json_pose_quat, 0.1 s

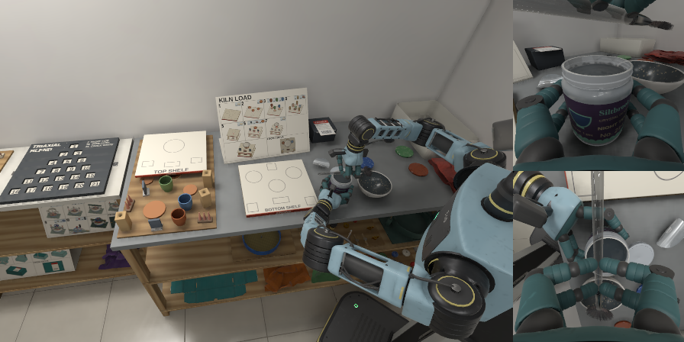R 427 -200 133, 0 0 -100, 68 -74 0, 1, tips 19 -8 108, 19 8 108, -19 8 108, -19 -8 108. L 436 -208 52, 2 -100 -9, -100 -2 0, 77, tips 19 45 131, 19 -48 131, -19 -48 131, -19 45 132. Base. Camera 263 621 918, 41 -57 -72, -80 -60 2
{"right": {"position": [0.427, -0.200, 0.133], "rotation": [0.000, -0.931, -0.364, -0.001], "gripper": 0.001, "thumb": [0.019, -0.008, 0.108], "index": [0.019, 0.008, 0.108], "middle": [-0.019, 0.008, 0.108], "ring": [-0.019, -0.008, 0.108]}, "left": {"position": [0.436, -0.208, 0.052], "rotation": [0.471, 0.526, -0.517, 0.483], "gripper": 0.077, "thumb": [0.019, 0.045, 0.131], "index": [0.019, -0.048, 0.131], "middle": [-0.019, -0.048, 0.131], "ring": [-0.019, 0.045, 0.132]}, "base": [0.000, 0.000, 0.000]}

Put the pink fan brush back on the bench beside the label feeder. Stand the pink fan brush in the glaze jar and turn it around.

{"right": {"position": [0.428, -0.200, 0.135], "rotation": [0.000, -0.932, -0.363, 0.001], "gripper": 0.000, "thumb": [0.019, 0.000, 0.102], "index": [0.019, -0.004, 0.098], "middle": [-0.019, -0.004, 0.098], "ring": [-0.019, 0.004, 0.098]}, "left": {"position": [0.437, -0.207, 0.051], "rotation": [0.472, 0.527, -0.517, 0.482], "gripper": 0.062, "thumb": [0.019, 0.017, 0.127], "index": [0.019, -0.006, 0.123], "middle": [-0.019, -0.006, 0.124], "ring": [-0.019, 0.005, 0.124]}}
